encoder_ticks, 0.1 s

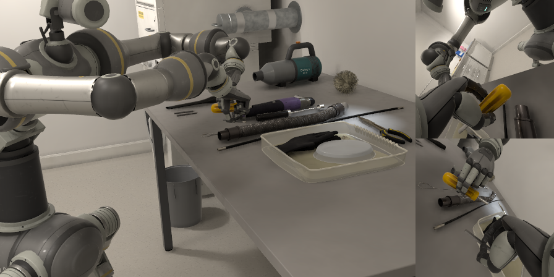R joints 132 0 -89 85 -106 54 -161, 671 235 108, 8 1 -100, 34 94 4, 0, tips 14 31 90, 16 43 92, 5 38 53, -8 36 47, -18 35 43. L joints -23 89 65 106 134 -74 -89, 587 358 113, 17 -16 -97, 6 99 -15, 24, tips 12 -21 104, 20 -57 105, 6 -58 105, -9 -36 47, -18 -35 43. Torso joints 73. Camera 1237 -983 517, -45 83 -32, 89 46 -6
3555,2051,1031,3020,844,2660,212,0,14,31,90,16,43,92,5,38,53,-8,36,47,-18,35,43,1788,3055,2785,3249,3574,1209,1034,24,12,-21,104,20,-57,105,6,-58,105,-9,-36,47,-18,-35,43,73

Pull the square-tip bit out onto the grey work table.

3521,2067,1010,3026,830,2644,213,0,16,43,84,18,33,84,5,37,53,-8,36,47,-18,35,43,1791,3085,2772,3171,3586,1249,1067,9,14,-42,97,19,-46,102,6,-48,102,-9,-36,47,-18,-35,43,73
